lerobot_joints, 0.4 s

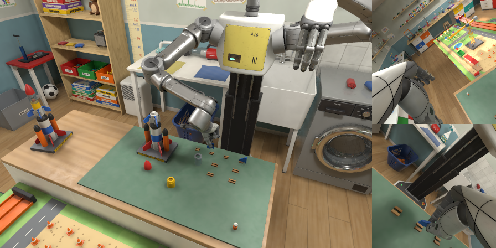R joints 67 34 -78 97 111 -80 -112, 493 -36 76, 1 20 -98, -100 4 -1, 0, tips 17 40 135, 18 55 135, 7 47 70, -11 45 61. L joints 94 69 -50 110 83 -97 61, 632 240 595, 0 0 -100, -100 0 0, 104, tips 9 10 133, 25 -112 135, 6 -113 135, -11 -113 131. Torso joints 856. Base. Camera 1328 198 830, -74 -32 -59, -39 92 -1
{"right_j1.pos": 67.3, "right_j2.pos": 34.1, "right_j3.pos": -78.3, "right_j4.pos": 96.7, "right_j5.pos": 111.4, "right_j6.pos": -80.2, "right_j7.pos": -112.2, "right_grip.pos": 0, "right_thumb_x.pos": 16.7, "right_thumb_y.pos": 39.5, "right_thumb_z.pos": 134.8, "right_index_x.pos": 18.1, "right_index_y.pos": 54.6, "right_index_z.pos": 135.3, "right_middle_x.pos": 6.9, "right_middle_y.pos": 47.3, "right_middle_z.pos": 69.5, "right_ring_x.pos": -10.6, "right_ring_y.pos": 45.0, "right_ring_z.pos": 61.5, "left_j1.pos": 94.3, "left_j2.pos": 69.3, "left_j3.pos": -50.5, "left_j4.pos": 110.4, "left_j5.pos": 83.3, "left_j6.pos": -96.6, "left_j7.pos": 61.2, "left_grip.pos": 100, "left_thumb_x.pos": 8.8, "left_thumb_y.pos": 10.0, "left_thumb_z.pos": 133.1, "left_index_x.pos": 24.9, "left_index_y.pos": -112.5, "left_index_z.pos": 134.8, "left_middle_x.pos": 6.5, "left_middle_y.pos": -112.6, "left_middle_z.pos": 135.3, "left_ring_x.pos": -11.3, "left_ring_y.pos": -113.3, "left_ring_z.pos": 131.3, "t1.pos": 855.8, "forward.pos": 0.0, "left.pos": 0.0, "turn_left.pos": 0.0}

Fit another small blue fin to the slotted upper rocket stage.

{"right_j1.pos": 68.7, "right_j2.pos": 48.6, "right_j3.pos": -74.4, "right_j4.pos": 106.0, "right_j5.pos": 118.0, "right_j6.pos": -78.3, "right_j7.pos": -106.0, "right_grip.pos": 0, "right_thumb_x.pos": 18.0, "right_thumb_y.pos": 53.1, "right_thumb_z.pos": 130.3, "right_index_x.pos": 19.4, "right_index_y.pos": 45.7, "right_index_z.pos": 132.3, "right_middle_x.pos": 6.9, "right_middle_y.pos": 48.3, "right_middle_z.pos": 68.3, "right_ring_x.pos": -10.6, "right_ring_y.pos": 45.8, "right_ring_z.pos": 60.2, "left_j1.pos": 94.3, "left_j2.pos": 69.3, "left_j3.pos": -50.5, "left_j4.pos": 110.4, "left_j5.pos": 83.4, "left_j6.pos": -96.7, "left_j7.pos": 61.2, "left_grip.pos": 100, "left_thumb_x.pos": 8.8, "left_thumb_y.pos": 10.0, "left_thumb_z.pos": 133.1, "left_index_x.pos": 24.9, "left_index_y.pos": -112.5, "left_index_z.pos": 134.8, "left_middle_x.pos": 6.5, "left_middle_y.pos": -112.6, "left_middle_z.pos": 135.3, "left_ring_x.pos": -11.3, "left_ring_y.pos": -113.3, "left_ring_z.pos": 131.3, "t1.pos": 855.1, "forward.pos": 0.1, "left.pos": 0.0, "turn_left.pos": 0.0}
